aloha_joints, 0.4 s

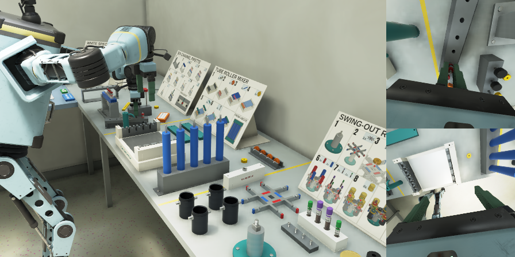R joints 133 72 -101 117 -78 98 -135, 396 -366 1093, 0 0 -100, 0 -100 0, 110. L joints 87 19 -83 86 70 -89 49, 492 61 865, 0 1 -100, 30 95 1, 11. Torso joints 467. Base. Camera -63 -1651 1508, 42 82 -38, 89 -45 0
[1.524, 0.325, -1.449, 1.506, 1.218, -1.556, 0.862, 0.10, 2.321, 1.264, -1.758, 2.050, -1.355, 1.706, -2.353, 1.00, 0.467, 0.000, 0.000, 0.000]

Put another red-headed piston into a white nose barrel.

[1.613, 0.435, -1.378, 1.617, 1.317, -1.656, 0.674, 0.00, 2.321, 1.263, -1.758, 2.050, -1.355, 1.706, -2.351, 1.00, 0.467, 0.000, 0.000, 0.000]
